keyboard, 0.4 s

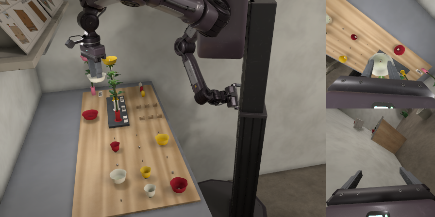R 430 719 1491, 91 18 37, 9 79 -61, 110. L -277 415 1095, 0 100 0, -66 0 75, 39. Base. Camera 1552, -2 46 89, 100 4 0

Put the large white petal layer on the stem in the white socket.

L> d17 r26 w91 z2
